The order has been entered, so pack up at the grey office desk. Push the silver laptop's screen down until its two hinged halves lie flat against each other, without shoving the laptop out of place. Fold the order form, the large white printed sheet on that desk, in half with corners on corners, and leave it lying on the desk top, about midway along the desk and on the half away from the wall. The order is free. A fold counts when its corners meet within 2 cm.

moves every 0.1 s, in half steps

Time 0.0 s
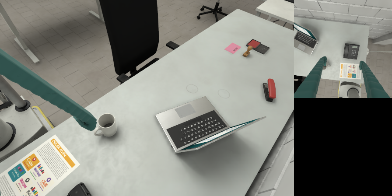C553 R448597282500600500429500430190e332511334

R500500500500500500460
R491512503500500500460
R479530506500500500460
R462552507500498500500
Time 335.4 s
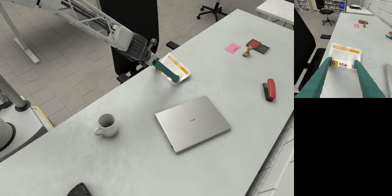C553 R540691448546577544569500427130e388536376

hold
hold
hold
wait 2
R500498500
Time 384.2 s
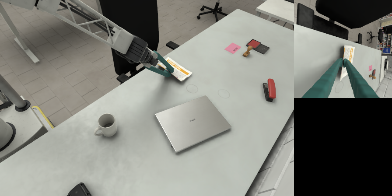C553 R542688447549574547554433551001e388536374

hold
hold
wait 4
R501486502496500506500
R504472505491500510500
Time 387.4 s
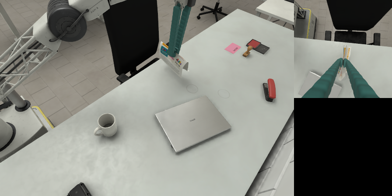C553 R543652447499600500572501569001e429584404

hold
hold
hold
R498498501500514500500
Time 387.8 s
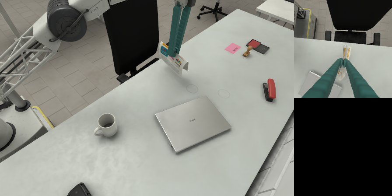C553 R543652447499600500572501569001e429584404

R498498501500532500500
R500498500500550500500
R499500498500562500500
R499500498500570500500
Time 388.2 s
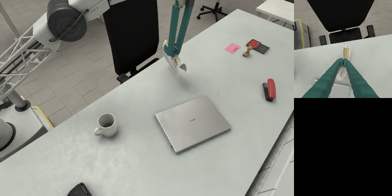C553 R543652447499600500591501542001e429583404

R498498501500574500500
R500498500500574500500
R500498500500568500500
R499498498500556500500
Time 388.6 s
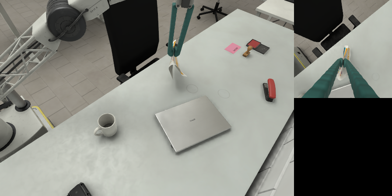C553 R543652447499600500600501492001e428583404

R499498498500542500500
R499500498500524500500
R500500500
hold
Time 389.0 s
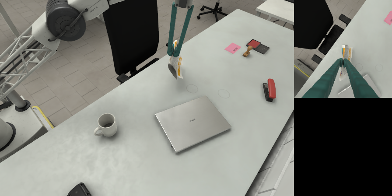C553 R543652447499600500596501472001e428583403

hold
hold
hold
hold
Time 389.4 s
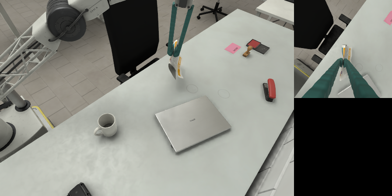C553 R543652447499600500596501473001e429583404

R500496500
hold
hold
hold
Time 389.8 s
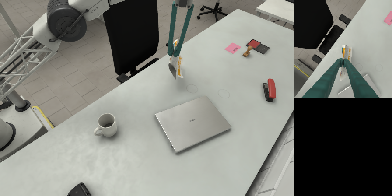C553 R544651447499600500596501473001e429584404

hold
hold
R497500499500516500500
R497500499500530500500
R500498500500546500500
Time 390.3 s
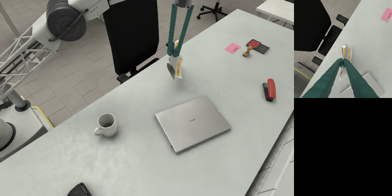C553 R543652447499600500593501463001e428583403

R500498500500558500500
R500498500498570501500
R499498498498576501500
R500500500500582500500
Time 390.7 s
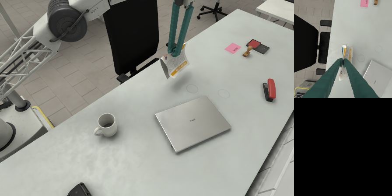C553 R544651447499600500565500424001e429584404

R497500499500584500500
R498498501500586500500
R500498500500586500500
R499498498500584500500
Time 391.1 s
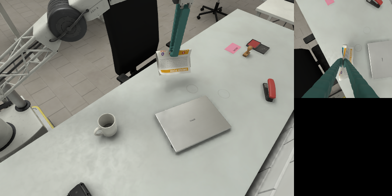C553 R543651447499600500510500400001e429584404

R499500498500582500500
R498498501500576500500
R498498501500570500500
R500498500500560500500
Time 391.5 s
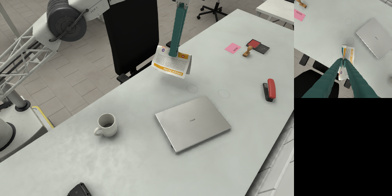C553 R543651447499600500456500410001e429583404

R499498498500550500500
R499498498500540500500
R500498500499530498500
R507500506506518493500
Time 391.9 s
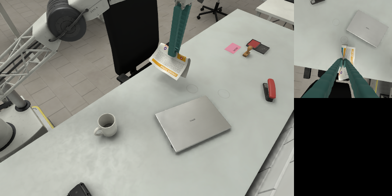C553 R543651447499600500433500426001e428583404

R516498513513506489500
R524494519518500480500
R530496525525500474500
R529492528528500471500
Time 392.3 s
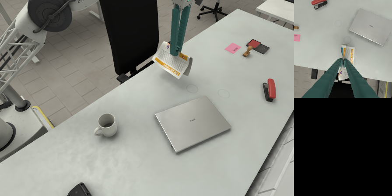C553 R548652451509599510430513430001e418568398

R532492529530500470500
R530492530530500470500
R532494529530500470500
R532494529530500470500
